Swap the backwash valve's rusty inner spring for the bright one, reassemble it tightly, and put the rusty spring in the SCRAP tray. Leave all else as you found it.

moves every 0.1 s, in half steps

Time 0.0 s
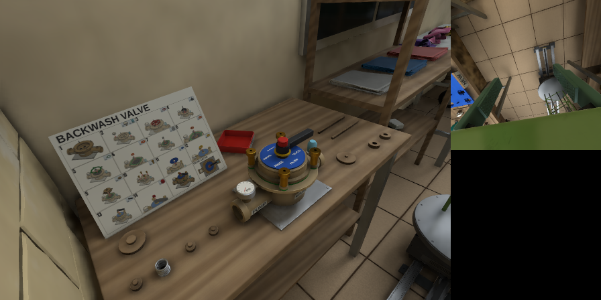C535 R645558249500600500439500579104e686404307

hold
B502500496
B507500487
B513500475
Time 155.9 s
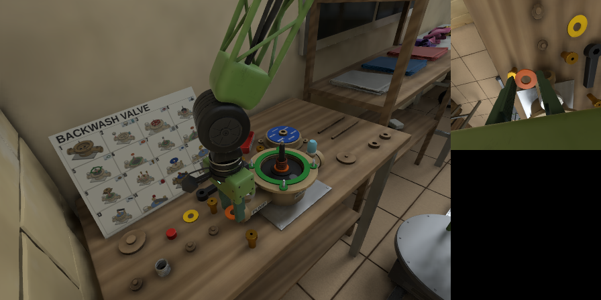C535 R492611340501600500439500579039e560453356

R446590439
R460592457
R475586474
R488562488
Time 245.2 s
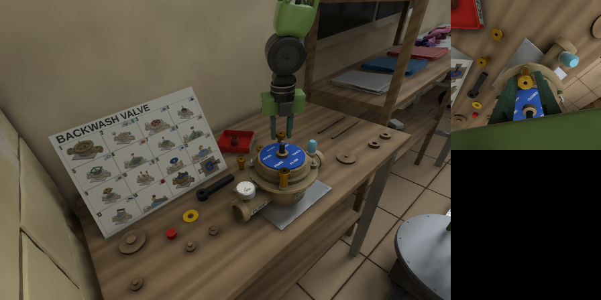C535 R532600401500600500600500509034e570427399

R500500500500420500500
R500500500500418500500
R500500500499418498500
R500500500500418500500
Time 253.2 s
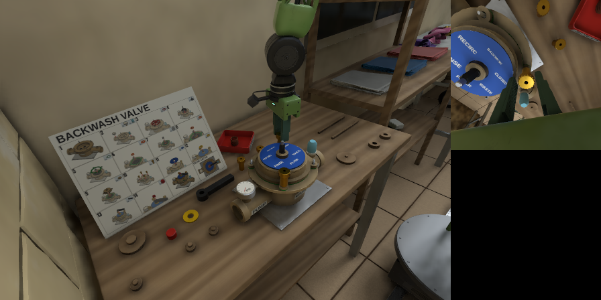C535 R532600401500600500463500593034e570427399

R500500500500420500500
R500500500500418500500
R500500500500418500500
R500500500500418500500
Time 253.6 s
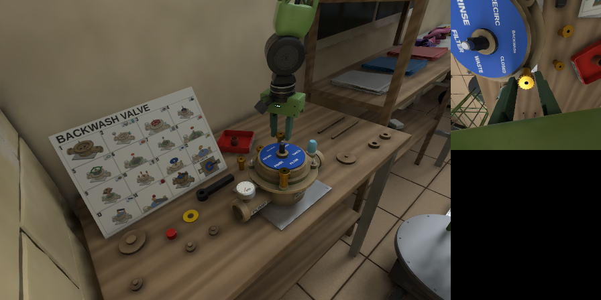C535 R532600401500600500416500554034e570427399

R500500500500418500500
R500500500500418500500
R500500500500418500500
R500500500500420500500
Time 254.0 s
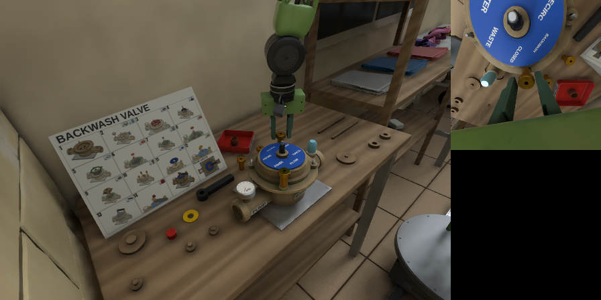C535 R532600401500600500400500495034e570427399

R500500500500420500479
R500500500500462500500
R500500500500528500500
R500500500500570500500
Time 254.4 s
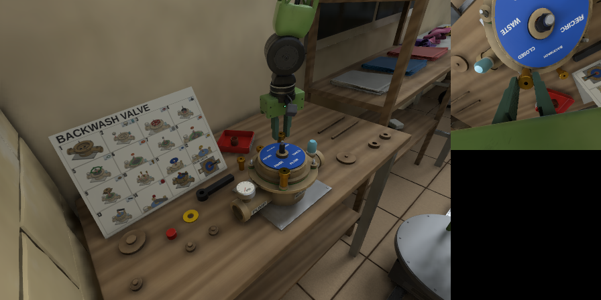C535 R532600401500600500404500472026e570427399

R500500500500582500500
R500500500500582500500
R501500502500582500500
R501500502500582500500
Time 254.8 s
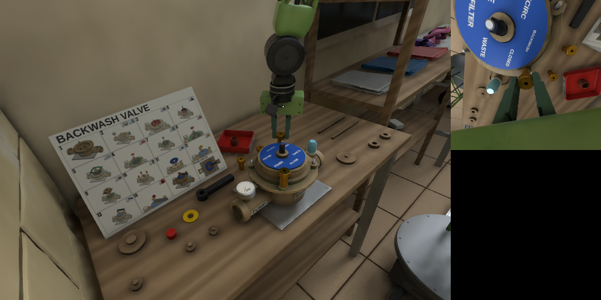C535 R532600401500600500406500533025e570427399

R501500502500582500500
R503500501500582500500
R503500501500582500500
R503500501500580500500
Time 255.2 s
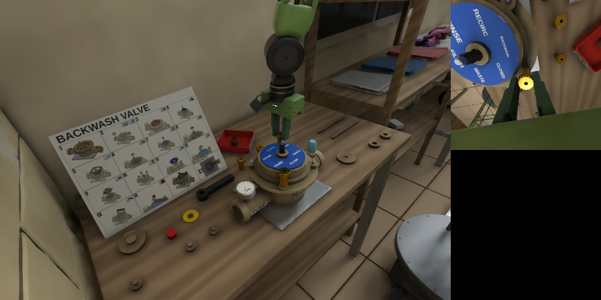C535 R532600401500600500443500582025e570427399

R503500501500580500500
R503500501500582500500
R502498499500582500500
R502498499500582500500
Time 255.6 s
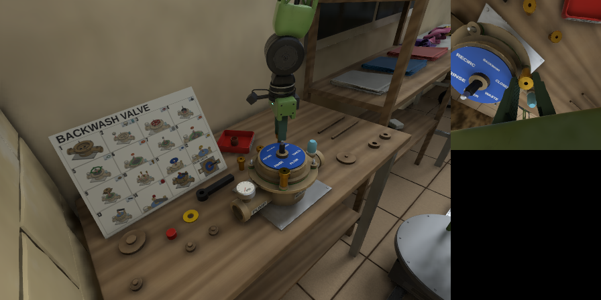C535 R532600401500600500501500600025e570427399

R502498499500582500500
R502498499500582500500
R502498499500582500500
R502498499500582500500
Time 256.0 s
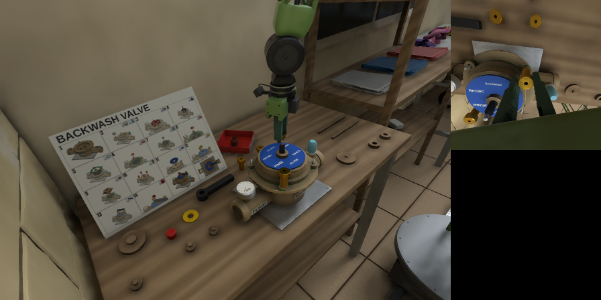C535 R532600402500600500559500581025e570427400

R502498499500582500500
R502498499500582500500
R501498497500580500500
R501498497500582500500
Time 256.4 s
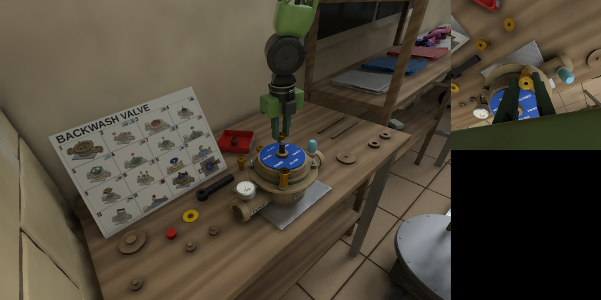C535 R532600402500600500595500532025e570427400

R501498497500582500500
R501498497500582500500
R501498497500584500500
R500500500500500500500
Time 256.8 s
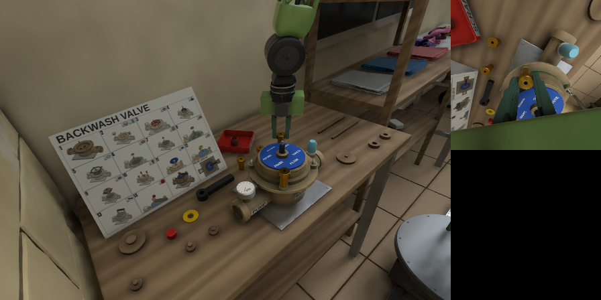C535 R532600401500600500596500472026e570427399

hold
hold
hold
hold
R500500500500504500500
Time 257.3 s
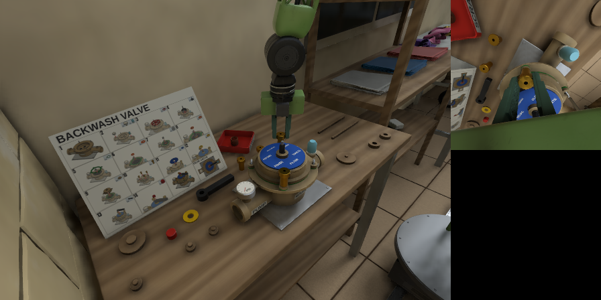C535 R532600402500600500599500486025e570427399

R500500500500530500500
R500500500500560500500
R500500500500574500500
R500500500500572500510
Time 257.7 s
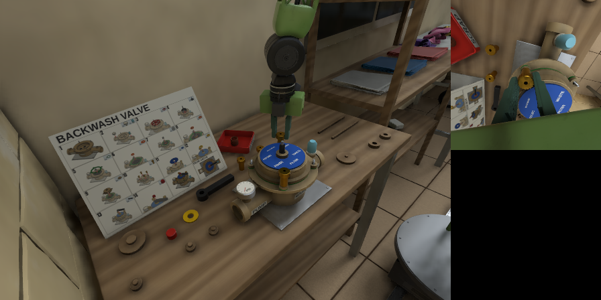C535 R532600402500600500588500453026e570427399

R500500500500544500509
R500500500500516500500
hold
hold
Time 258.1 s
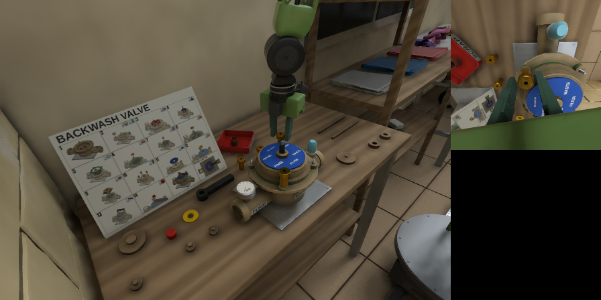C535 R532600402500600500577500436036e570427399

hold
R500484500
R500468500500496500504
R501466502500478500500
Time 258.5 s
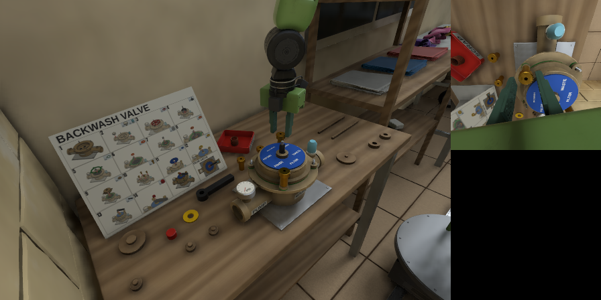C535 R532595402500600500579500439040e572424399

R498474505500458500500
R494484507500440500500
R493490510500430500500
R490500516500426500500
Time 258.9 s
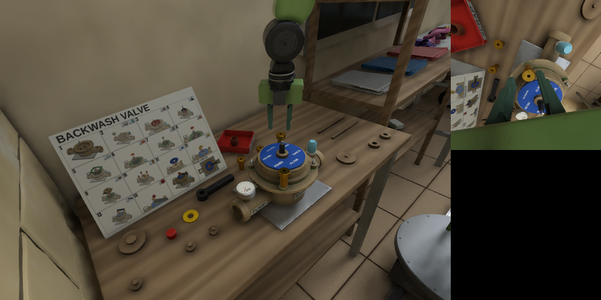C535 R531592403500600500598500481040e574421400

R488506521500426500500
R487512524500426500500
R485518525500426500500
R482526528500426500500
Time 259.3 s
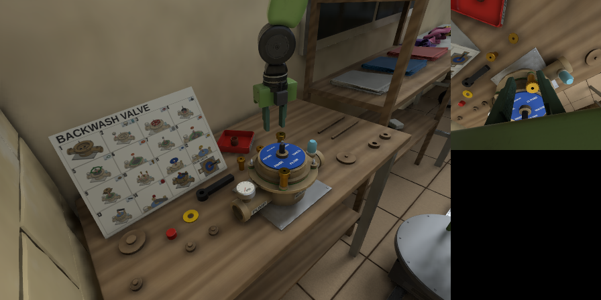C535 R527595409500600500593500537040e572424404

R479530532500428500500
R482534532500428500500
R483534530500426500500
R482536528500426500500
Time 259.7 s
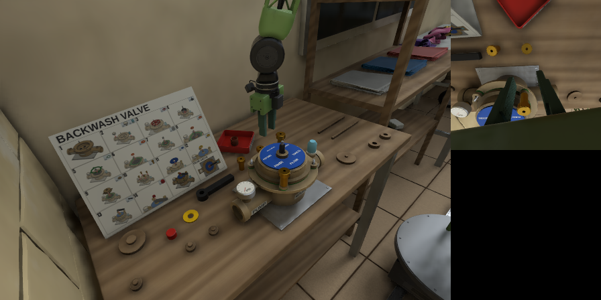C535 R523603415500600500560500580040e568432409

R484538527500426500500
R483538525500426500500
R487538524501426502500
R488538521501426502500
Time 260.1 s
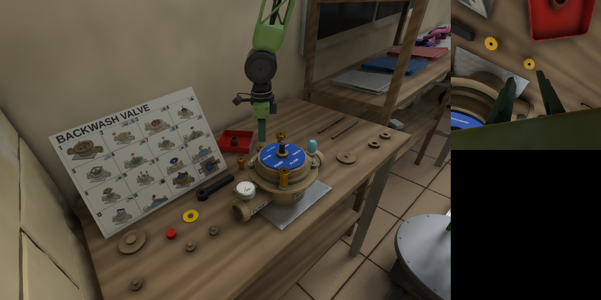C535 R520611421500600500508500600040e564440414

R490534518500428500500
R494530511500436500500
R496524506500448500500
R499520503500470500500
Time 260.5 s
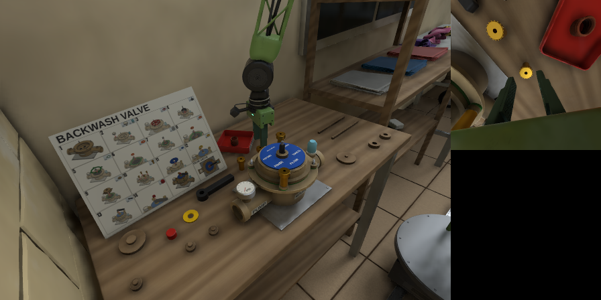C535 R519617423500600500465500593040e561446416

R498516501500490500500
hold
hold
hold
hold
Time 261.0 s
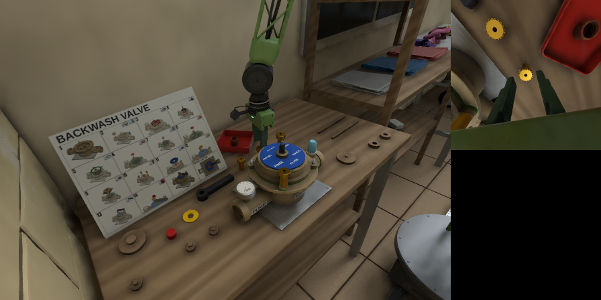C535 R519619423500600500463500593040e560448417

R500512500
R500522500
R500532500
R502532499
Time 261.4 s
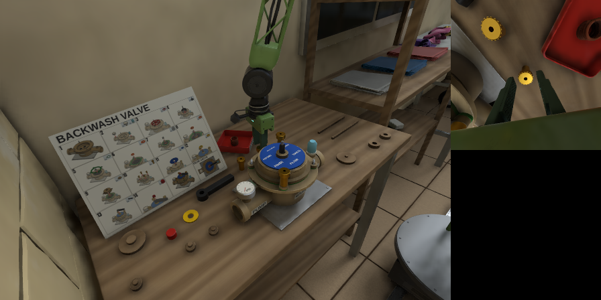C535 R519623423500600500463500593040e559451417

R500522500
hold
hold
R500500500500500500481
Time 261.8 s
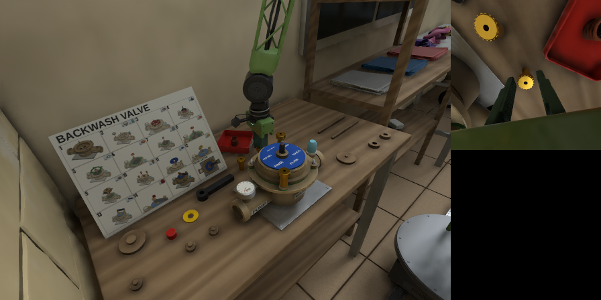C535 R519626423500600500463500593040e558454417

R500500500
hold
hold
hold
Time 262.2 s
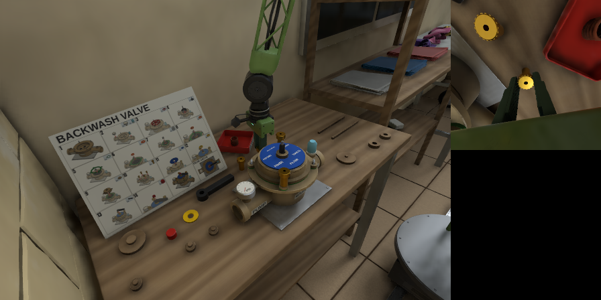C535 R519626423500600500463500593026e558454417

hold
R500500500500500500492
hold
hold
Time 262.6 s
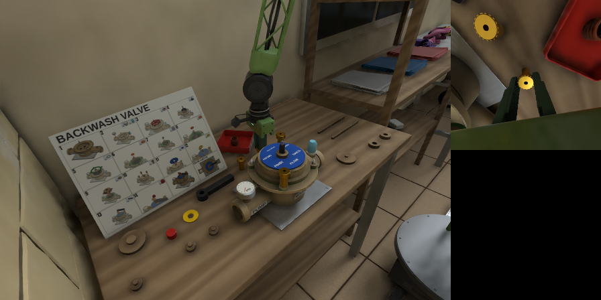C535 R519626423500600500463500593026e558454417

R500492500
R500480500500496500500
R502460499500478500500
R503442497500456500500
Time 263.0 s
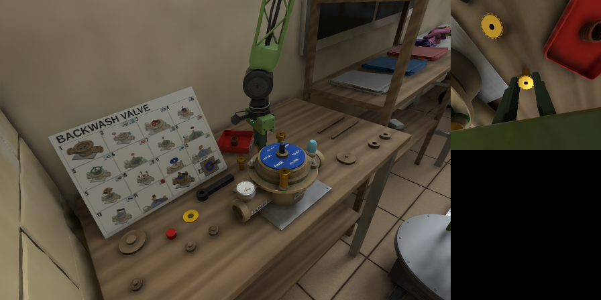C535 R519621423500600500456500590026e560450417

R505424491500440500500
R508414488500432500500
R513412481500428500500
R519416474500426500500
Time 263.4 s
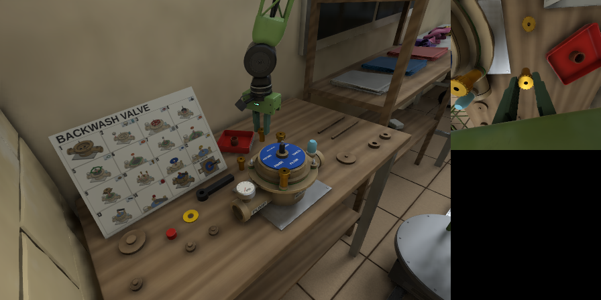C535 R521604420500600500419500558026e567434413

R524420465499426498500
R529426458499426498500
R533432452500426500500
R539440445500426500500
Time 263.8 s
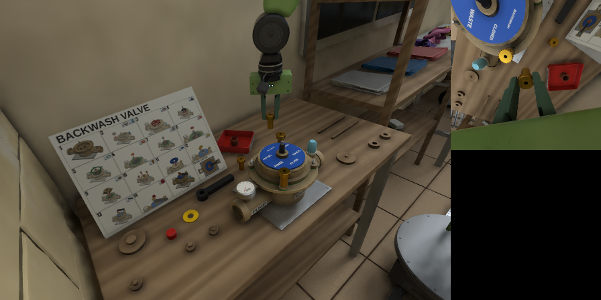C535 R527587412500600500400500506026e576419406

R542450439500426500500
R544462433499426498500
R547474430499428498500
R550488427500428500500
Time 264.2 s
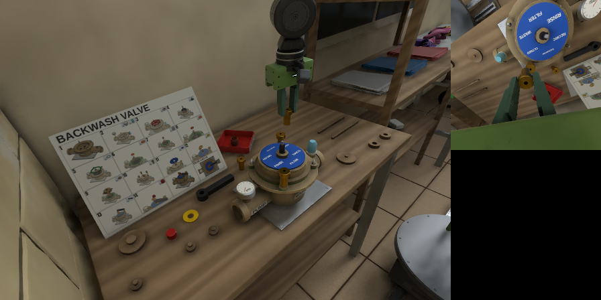C535 R537579397500600500412500452026e583409396

R550504427500426500500
R547520430500426500500
R541538441499426498500
R533550452499428498500
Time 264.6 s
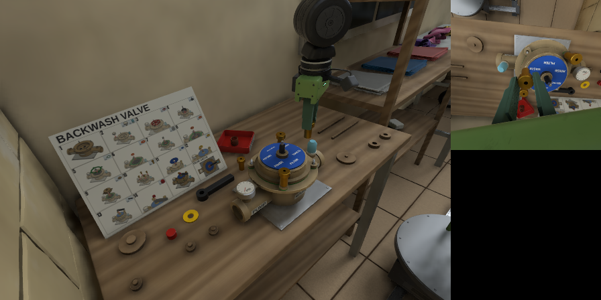C535 R547583382500600500452500412026e583410384

R521556468500436500500
R510552484500448500500
R505538496500470500500
R500520500
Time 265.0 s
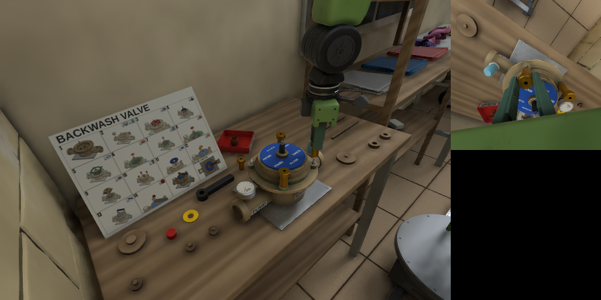C535 R550594378500600500488500401026e577418380

R500508500
hold
hold
hold
R500502500
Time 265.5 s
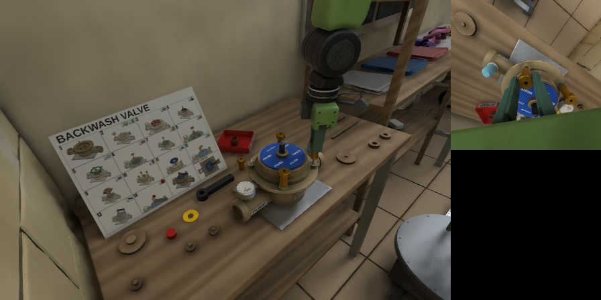C535 R550595378500600500488500401026e576419380

R500506500
R500508500
R502510499
R502516499
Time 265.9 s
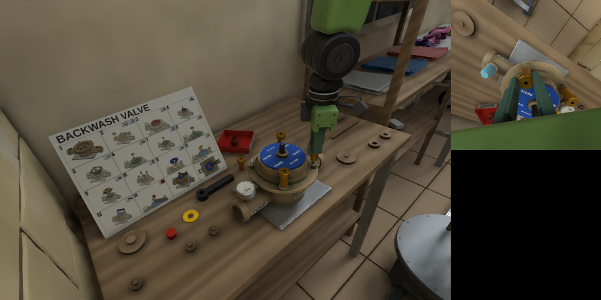C535 R550597378500600500488500401026e575420380

R500518500
R500512500
R500504500
hold
